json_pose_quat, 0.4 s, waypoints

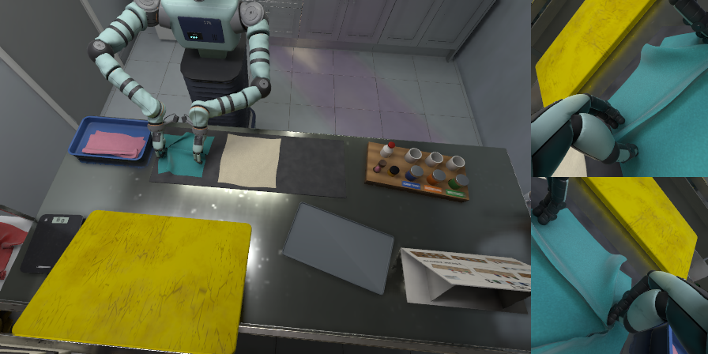R 616 -117 17, 0 0 -100, 100 -1 0, 0, tips 8 44 99, 16 27 98, 3 51 105. L 616 43 18, -1 0 -100, -100 1 1, 34, tips 13 -22 105, 18 -67 105, 4 -70 105. Base. Camera 1202 367 1055, -44 -2 -90, -9 100 1
{"right": {"position": [0.616, -0.117, 0.017], "rotation": [0.000, 0.709, 0.705, 0.001], "gripper": 0.000, "thumb": [0.008, 0.044, 0.099], "index": [0.016, 0.027, 0.098], "middle": [0.003, 0.051, 0.105]}, "left": {"position": [0.616, 0.043, 0.018], "rotation": [0.003, 0.704, -0.710, -0.002], "gripper": 0.034, "thumb": [0.013, -0.022, 0.105], "index": [0.018, -0.067, 0.105], "middle": [0.004, -0.070, 0.105]}, "base": [0.000, 0.000, 0.000]}

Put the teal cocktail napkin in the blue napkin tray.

{"right": {"position": [0.617, -0.117, 0.016], "thumb": [0.016, 0.061, 0.089], "index": [0.014, 0.019, 0.093], "middle": [0.004, 0.042, 0.101]}, "left": {"position": [0.617, 0.044, 0.014], "rotation": [0.002, 0.704, -0.710, -0.002], "gripper": 0.000, "thumb": [0.017, -0.055, 0.090], "index": [0.018, -0.042, 0.100], "middle": [0.004, -0.056, 0.103]}}
